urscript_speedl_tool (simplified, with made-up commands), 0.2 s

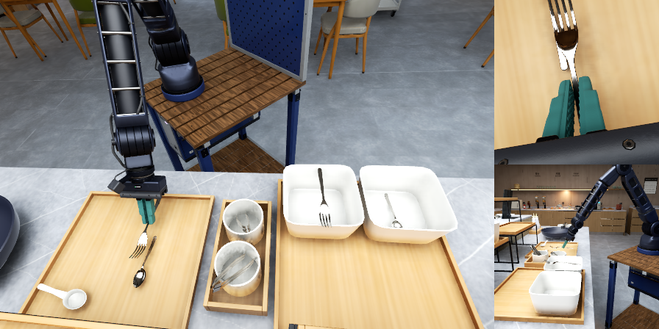R -323 621 375, -5 87 -49, -100 0 9, 7. Camera 674, -6 74 67, 100 8 0

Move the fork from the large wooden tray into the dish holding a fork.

speedl(in_tool([0.201, -0.111, -0.065, 0.00, 0.00, 0.00]), a=5)
rq_move(239)
